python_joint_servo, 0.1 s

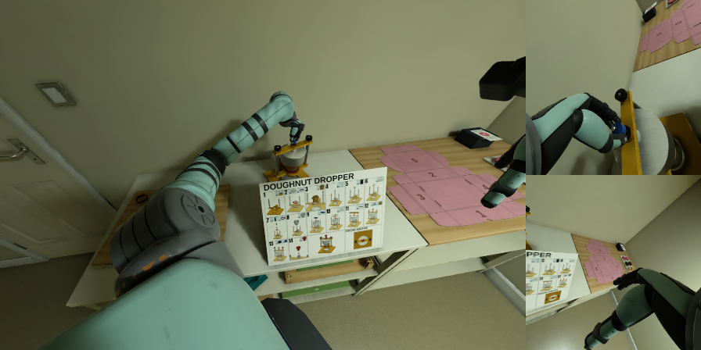R joints 137 46 -92 107 -110 92 -118, 406 10 482, 0 0 -100, 100 0 0, 81, tips 13 -10 103, 18 89 104, 3 90 105. L joints 33 59 -3 85 73 -94 52, 549 494 254, 2 1 -100, -95 -31 -2, 16, tips 12 -24 104, 18 -52 105, 4 -53 105. Torso joints 320. Base. Head 52 41. Camera 73 69 654, 42 59 -69, 79 -61 -4
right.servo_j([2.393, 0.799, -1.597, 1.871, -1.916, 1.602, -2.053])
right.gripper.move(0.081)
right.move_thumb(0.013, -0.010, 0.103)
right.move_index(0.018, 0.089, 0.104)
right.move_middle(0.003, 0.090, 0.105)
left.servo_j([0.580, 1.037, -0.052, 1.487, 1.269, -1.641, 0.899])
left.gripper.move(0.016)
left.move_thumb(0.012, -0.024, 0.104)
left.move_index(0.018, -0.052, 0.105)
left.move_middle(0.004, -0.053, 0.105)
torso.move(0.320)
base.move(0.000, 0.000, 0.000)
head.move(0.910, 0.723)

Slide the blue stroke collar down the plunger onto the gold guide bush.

left.servo_j([0.569, 1.028, -0.054, 1.483, 1.252, -1.620, 0.891])
left.gripper.move(0.000)
left.move_thumb(0.013, -0.028, 0.103)
left.move_index(0.017, -0.049, 0.104)
left.move_middle(0.004, -0.050, 0.104)
